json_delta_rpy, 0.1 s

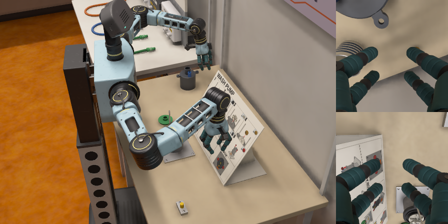R 386 -364 206, 0 0 -100, -99 -17 0, 27, tips 19 -22 131, 19 21 131, -19 21 131, -19 -21 131. L 501 334 116, 20 -8 -98, 37 93 0, 35, tips 19 26 131, 19 -25 131, -19 -26 131, -19 25 131. Base. Camera 99 -1465 1277, 8 78 -62, 99 -14 -4

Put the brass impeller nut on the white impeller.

{"right": {"grip": 0.25}, "left": {"position": {"x": 12.3, "y": 5.9, "z": -7.5}, "rotation": {"roll": -0.1, "pitch": -1.2, "yaw": 4.9}}}
